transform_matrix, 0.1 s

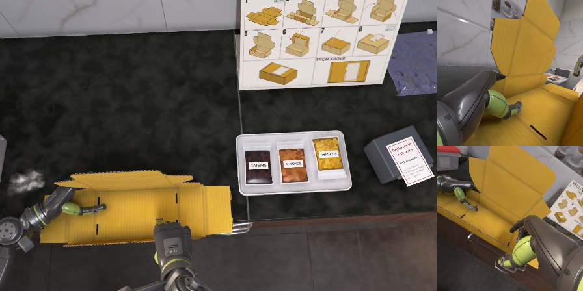R 471 -49 948, 5 20 -98, 97 22 9, 45, tips 15 6 125, 15 87 126, 6 44 73, -10 40 65, -21 39 59. L 577 134 868, 14 -86 -49, -86 13 -48, 40, tips 25 -23 124, 21 -79 126, 4 -77 125, -13 -71 122, -27 -74 109. Base. Camera 404 -177 1842, 33 2 -94, 9 -100 1
right matrix: -0.230 0.972 0.049 0.471 0.956 0.216 0.199 -0.049 0.183 0.093 -0.979 0.948; gripper: 0.045; thumb: 0.015 0.006 0.125; index: 0.015 0.087 0.126; middle: 0.006 0.044 0.073; ring: -0.010 0.040 0.065; little: -0.021 0.039 0.059
left matrix: -0.482 -0.865 0.142 0.577 -0.490 0.132 -0.862 0.134 0.727 -0.484 -0.487 0.868; gripper: 0.040; thumb: 0.025 -0.023 0.124; index: 0.021 -0.079 0.126; middle: 0.004 -0.077 0.125; ring: -0.013 -0.071 0.122; little: -0.027 -0.074 0.109
base: 0.000 0.000 0.000

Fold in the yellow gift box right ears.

right matrix: -0.185 0.983 0.008 0.509 0.947 0.176 0.270 -0.082 0.264 0.057 -0.963 0.950; gripper: 0.050; thumb: 0.015 0.002 0.125; index: 0.015 0.091 0.126; middle: 0.006 0.044 0.075; ring: -0.010 0.041 0.065; little: -0.021 0.039 0.060
left matrix: -0.482 -0.865 0.139 0.576 -0.494 0.138 -0.858 0.132 0.723 -0.483 -0.494 0.858; gripper: 0.046; thumb: 0.015 -0.016 0.125; index: 0.021 -0.076 0.125; ring: -0.013 -0.072 0.122; little: -0.028 -0.074 0.109
